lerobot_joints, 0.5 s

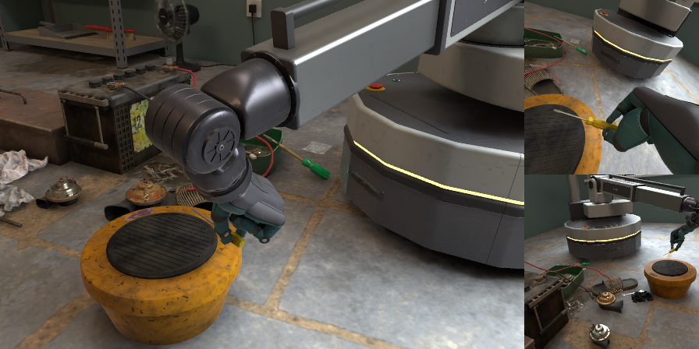R joints -25 79 276 -9 -113 -162, 656 215 181, 18 -30 -94, -97 -22 -12, 0, tips 14 38 122, 17 61 122, 7 33 70, -8 29 64, -17 31 56. Torso joints 16. Camera 793 685 517, -31 -84 -45, -94 34 3
{"j1.pos": -24.8, "j2.pos": 79.4, "j3.pos": 275.8, "j4.pos": -9.5, "j5.pos": -113.0, "j6.pos": -161.7, "grip.pos": 0, "thumb_x.pos": 14.2, "thumb_y.pos": 37.7, "thumb_z.pos": 122.2, "index_x.pos": 17.1, "index_y.pos": 60.7, "index_z.pos": 122.0, "middle_x.pos": 6.8, "middle_y.pos": 32.8, "middle_z.pos": 70.1, "ring_x.pos": -7.7, "ring_y.pos": 29.0, "ring_z.pos": 64.0, "little_x.pos": -16.8, "little_y.pos": 31.2, "little_z.pos": 56.1, "t1.pos": 15.9}

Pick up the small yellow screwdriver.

{"j1.pos": -23.5, "j2.pos": 78.9, "j3.pos": 315.3, "j4.pos": -14.8, "j5.pos": -109.9, "j6.pos": -169.5, "grip.pos": 0, "thumb_x.pos": 19.4, "thumb_y.pos": 56.5, "thumb_z.pos": 114.4, "index_x.pos": 19.0, "index_y.pos": 42.6, "index_z.pos": 116.0, "middle_x.pos": 6.8, "middle_y.pos": 32.8, "middle_z.pos": 70.6, "ring_x.pos": -7.9, "ring_y.pos": 29.3, "ring_z.pos": 63.3, "little_x.pos": -16.4, "little_y.pos": 31.2, "little_z.pos": 56.9, "t1.pos": 15.9}
